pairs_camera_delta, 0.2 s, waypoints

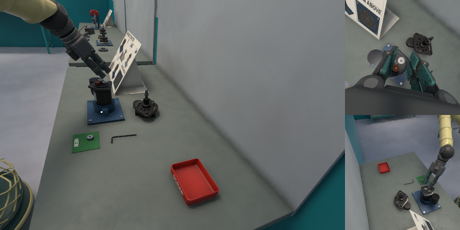R -288 -183 732, 35 52 78, 68 43 -59, 33. Base. Camera 464, 9 -84 -53

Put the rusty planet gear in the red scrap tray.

position x=-11 y=+8 z=+5 rotation rx=+0.3 ry=-0.4 rz=+0.2 | base forward=+0 left=+0 turn_left=+0.0
